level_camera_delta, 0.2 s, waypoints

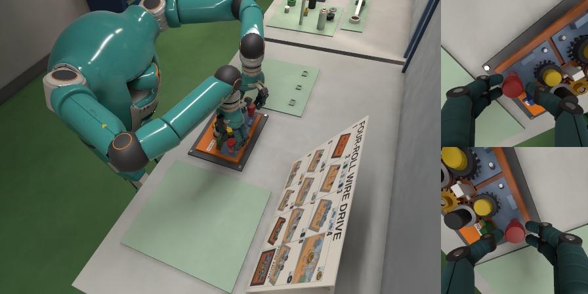R -9 713 634, 0 100 1, 70 0 -71, 32, tips 0 -25 146, 12 24 146, -12 24 147. L 62 718 793, 0 100 1, -90 0 -44, 34, tips 0 26 146, 12 -25 146, -12 -25 147. Base. Camera 786, -4 76 65, 100 6 0

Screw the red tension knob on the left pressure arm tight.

R501500500500445499501t500500500i500501500m500499500 L500500500500445500499t500500500m500500500 B500499499
